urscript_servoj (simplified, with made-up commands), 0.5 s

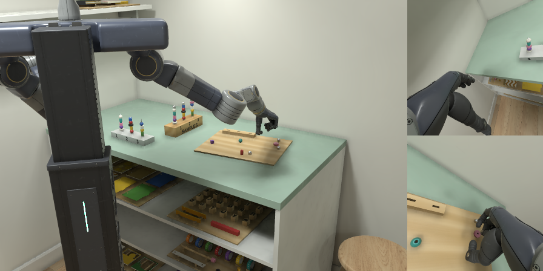R joints 95 60 -84 63 37 -48 38, 373 -706 62, 1 -3 -100, 51 -86 3, 19, tips 17 24 106, 17 71 108, 7 44 74, -10 40 66, -22 39 59. L joints -44 41 52 112 -24 -98 -24, 495 181 218, 0 0 -100, -100 0 0, 96, tips 15 12 123, 21 -106 124, 4 -106 125, -13 -107 122, -28 -104 102. Torso joints 633. Base. Camera -1185 -183 683, 92 -15 -36, -17 -99 -2
right: servoj([1.6658, 1.0453, -1.4650, 1.0970, 0.6542, -0.8419, 0.6549])
right: rq_move(206)
right: set_thumb([0.017, 0.024, 0.106])
right: set_index([0.017, 0.071, 0.108])
right: set_middle([0.007, 0.044, 0.074])
right: set_ring([-0.010, 0.040, 0.066])
right: set_little([-0.022, 0.039, 0.059])
left: servoj([-0.7596, 0.7109, 0.9133, 1.9578, -0.4202, -1.7112, -0.4226])
left: rq_move(0)
left: set_thumb([0.015, 0.012, 0.123])
left: set_index([0.021, -0.106, 0.124])
left: set_middle([0.004, -0.106, 0.125])
left: set_ring([-0.013, -0.107, 0.122])
left: set_little([-0.028, -0.104, 0.102])
set_torso([0.633])
set_base([0.000, 0.000, 0.0000])

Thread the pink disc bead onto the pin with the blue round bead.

right: servoj([1.5896, 1.0778, -1.4040, 0.8672, 0.7057, -0.7723, 0.6113])
right: set_thumb([0.017, 0.023, 0.106])
right: set_ring([-0.010, 0.040, 0.065])
right: set_little([-0.021, 0.040, 0.059])
left: servoj([-0.7589, 0.7106, 0.9138, 1.9583, -0.4195, -1.7117, -0.4236])
set_base([0.000, 0.000, 0.0001])
